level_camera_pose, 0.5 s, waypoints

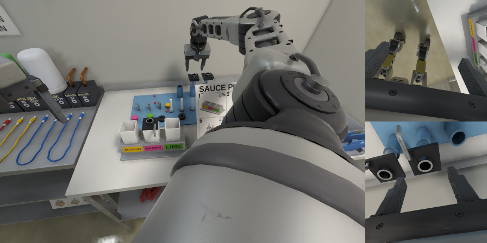R 61 358 729, -4 95 30, -99 0 -14, 65. L -272 207 162, 0 100 0, 49 0 87, 110. Base. Head -61 46. Camera 541, 0 72 70, 100 0 0
R515590432496595530401500486065 L432552290500600500549500587110 B500500500 E500500

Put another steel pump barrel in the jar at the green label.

R515601433496595530401500487065
